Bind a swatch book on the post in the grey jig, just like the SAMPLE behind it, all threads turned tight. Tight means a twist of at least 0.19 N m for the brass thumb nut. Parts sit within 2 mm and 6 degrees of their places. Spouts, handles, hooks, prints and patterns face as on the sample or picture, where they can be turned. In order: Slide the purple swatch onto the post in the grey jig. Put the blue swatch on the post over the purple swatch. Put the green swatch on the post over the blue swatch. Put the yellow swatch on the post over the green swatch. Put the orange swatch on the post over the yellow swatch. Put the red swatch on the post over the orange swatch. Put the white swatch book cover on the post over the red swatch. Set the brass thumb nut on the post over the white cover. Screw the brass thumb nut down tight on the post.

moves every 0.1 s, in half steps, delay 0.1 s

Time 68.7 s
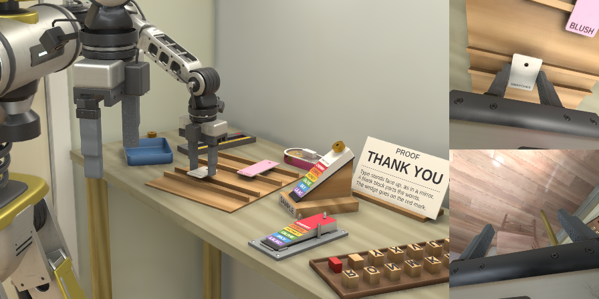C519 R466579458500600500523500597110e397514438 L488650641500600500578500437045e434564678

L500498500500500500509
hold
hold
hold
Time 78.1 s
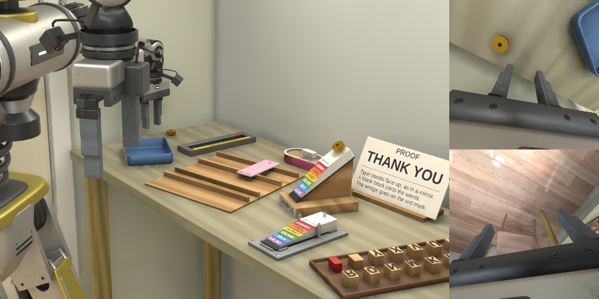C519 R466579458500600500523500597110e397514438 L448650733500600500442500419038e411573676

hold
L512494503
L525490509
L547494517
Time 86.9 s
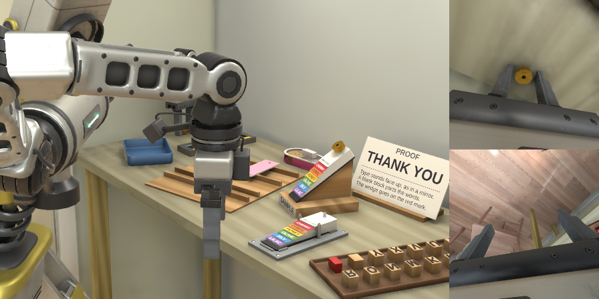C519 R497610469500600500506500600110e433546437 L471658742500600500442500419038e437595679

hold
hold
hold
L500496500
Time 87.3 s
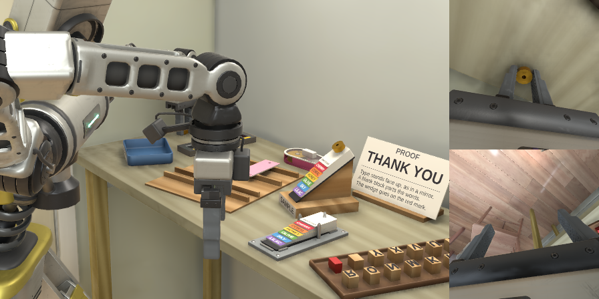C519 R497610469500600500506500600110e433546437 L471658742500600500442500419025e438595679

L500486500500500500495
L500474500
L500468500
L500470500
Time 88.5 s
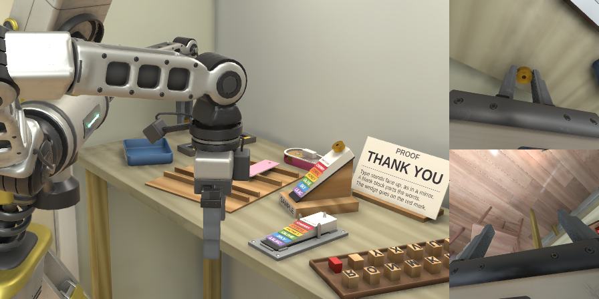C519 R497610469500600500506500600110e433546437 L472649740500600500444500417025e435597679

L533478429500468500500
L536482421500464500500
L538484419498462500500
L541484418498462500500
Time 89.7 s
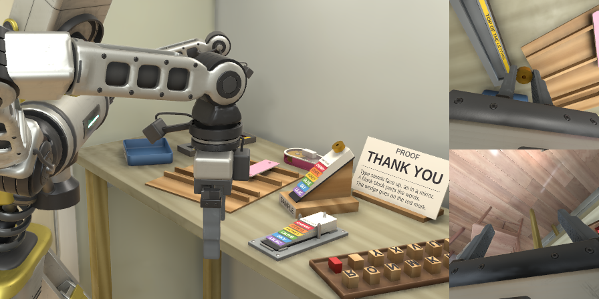C519 R497610469500600500506500600110e433546437 L497638690500600501521501402025e427601679

L538488419500464500500
L538488419498464500500
L540486420498462500500
L540486420500462500500
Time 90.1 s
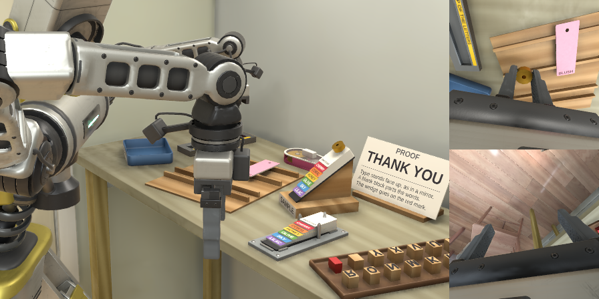C519 R497610469500600500506500600110e433546437 L505635672500600500547500412025e434595679

L540488422500462500500
L538488421498464500500
L538486419498464498500e552458485
L540486420500462498500
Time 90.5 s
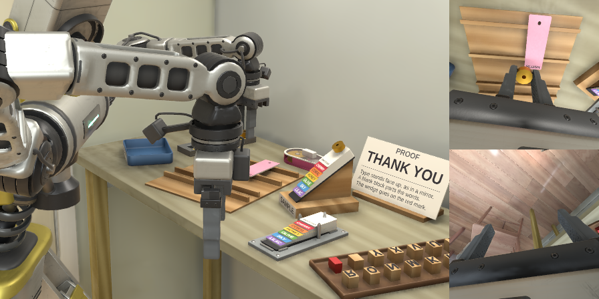C519 R497610469500600500506500600110e433546437 L514633654499600500570500428025e445588678

L540486422500462500500
L538488421500462500500
L538486419500464500500
L538486419500464500500
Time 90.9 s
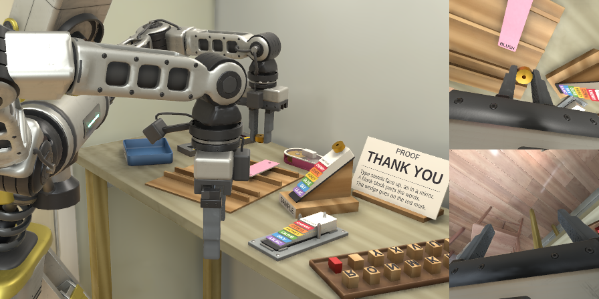C519 R497610469500600500506500600110e433545437 L522630636500600501587501451025e458579673

L540488422500462500500e559466458
L540490420498462498500e557466452
L540490420498464498500e556470447
L538490419500464500500
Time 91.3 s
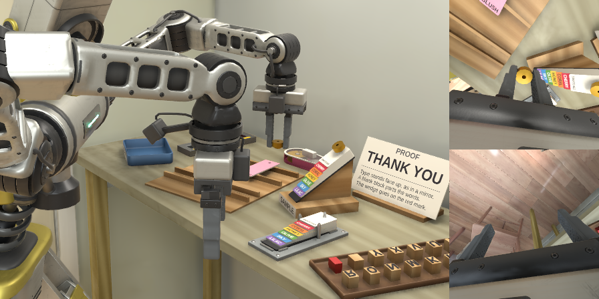C519 R497610469500600500506500600110e433546437 L531627618500600500597500477025e472571663

L538494419500464500500
L540500420500464500500
L540502420500464500500
L540508422500464498500
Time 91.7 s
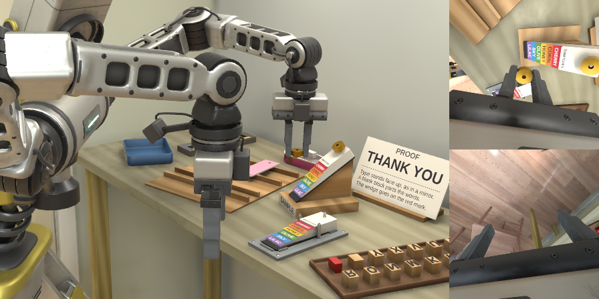C519 R497610469500600500506500600110e433546437 L539626603499600500600501501025e484567649

L538516423498462498500
L536532427498462500500
L533546435500466500500
L525546450500472500500
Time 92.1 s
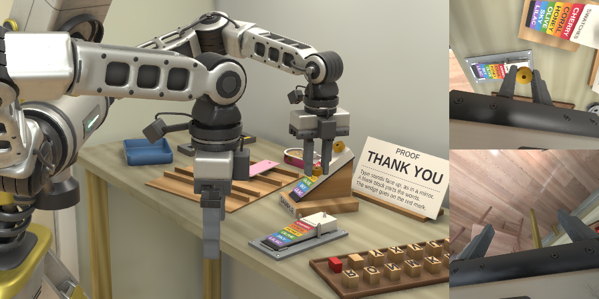C519 R497610469500600500506500600110e433546437 L548632584499600500595501532025e494568633

L518538464500478498500
L508522481500488498500
hold
hold
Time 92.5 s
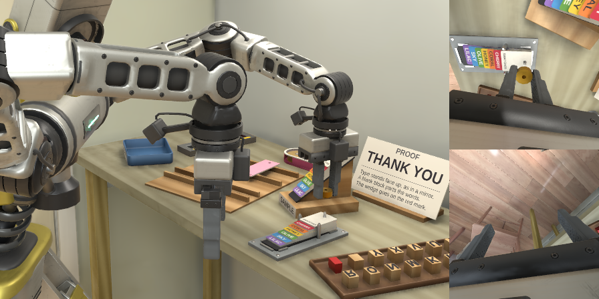C519 R497610469500600500506500600110e433546437 L551639577500600500589500545025e499572625

hold
L502524502
L502546504
L502542502
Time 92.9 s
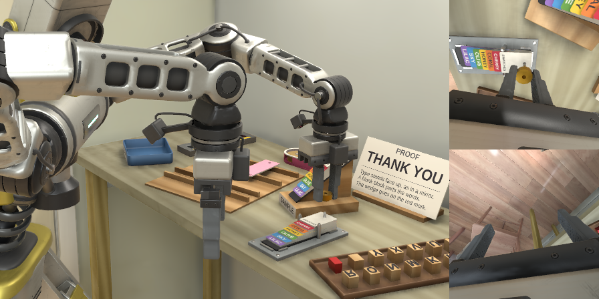C519 R497610469500600500506500600110e433546437 L551642577500600500589500545025e499573625

L500522500
L500512500
L500510500
L500510500
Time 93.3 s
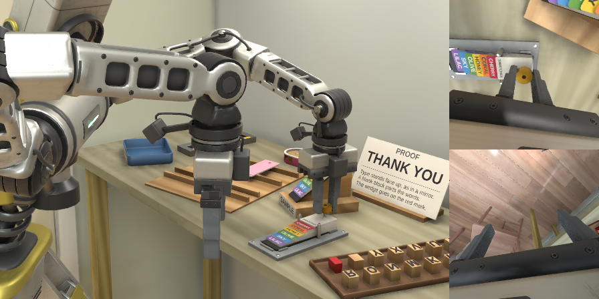C519 R497610469500600500506500600110e433546437 L551647578500600500589500545025e500576625

L500510500500508500500
L500506500500546500500
L500500500500586500500e500502502
L500500500500604500500
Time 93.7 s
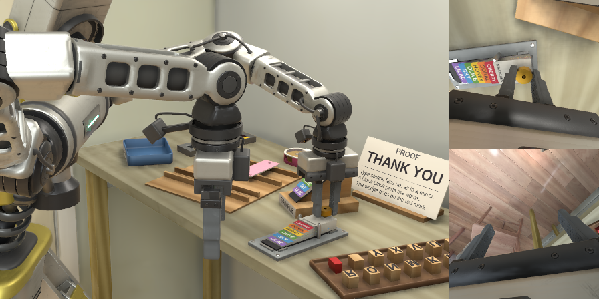C519 R497610469500600500506500600110e433546437 L552649577500600500598500522025e500577625

L500500500500608500500
L500500502500608502500
L502500500500608500500
L502500500500608500500
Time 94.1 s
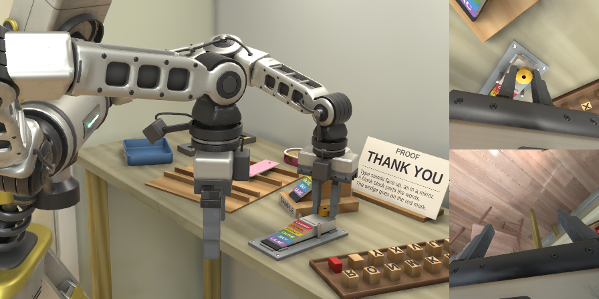C519 R497610469500600500506500600110e433546437 L552649578500600500583500444025e500579626

L500500500500608500500
L500500500500608500500
L500500500500608500500
L500500500500608500500
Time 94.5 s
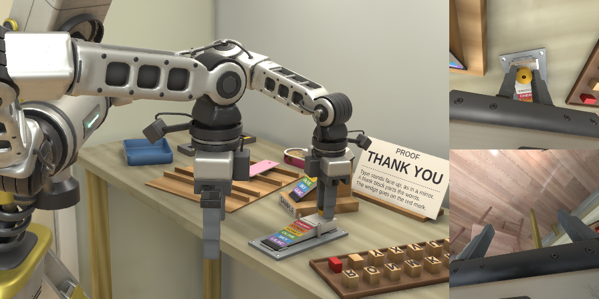C519 R497610469500600500506500600110e433546437 L552649577500600500515500401025e500581626

L500500498500608500500e500502500
L500500498500608500500
L500500500500608500500
L500500500500610500500
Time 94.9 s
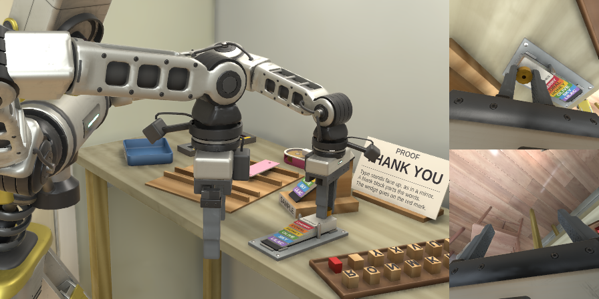C519 R497610469500600500506500600110e433545437 L552649577500600500438500421025e500583626

L500500500500610500500
L500500500500608500500
L500500500500608500500
L500500500500608500500
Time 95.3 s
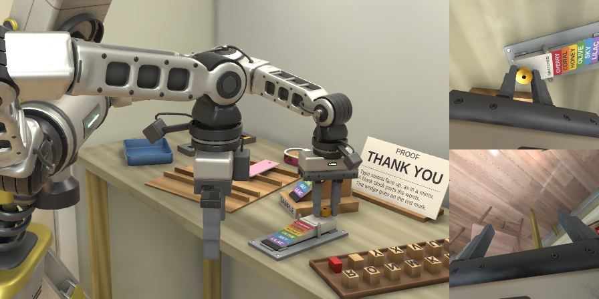C519 R497610469500600500506500600110e433545437 L552649577500600500400500492025e501585627

L500500500500608500500e500500500
L500500500500608500500
L500500502500608500500
L500500502500608500500
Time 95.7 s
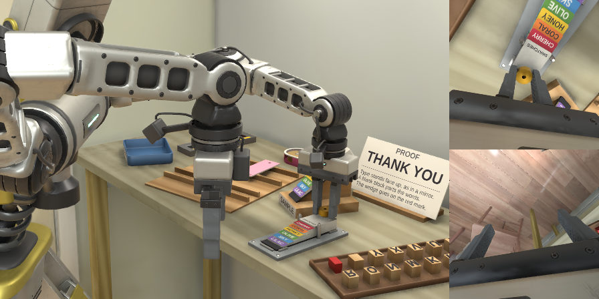C519 R497610469500600500506500600110e433545437 L551649577500600500427500568025e501585627

L500500502500608500500
L500500502500608500500
L500500502500608500500
L500500500500610500500
